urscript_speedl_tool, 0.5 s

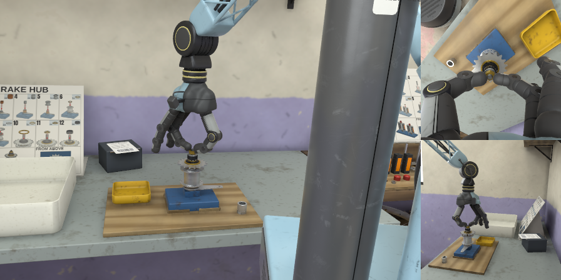R -34 293 928, 0 100 0, -84 0 53, 9, tips 0 -19 158, 30 95 177, 0 14 160, -30 94 176. Camera 453, 1 27 96, 100 -4 0

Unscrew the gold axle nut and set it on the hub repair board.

speedl(in_tool([0.003, 0.000, -0.001, 0.01, -0.01, -1.78]), a=5)
rq_move(255)
set_thumb([0.000, 0.000, 0.000])
set_index([0.000, 0.000, 0.000])
set_middle([0.000, 0.000, 0.000])
set_ring([0.000, 0.000, 0.000])
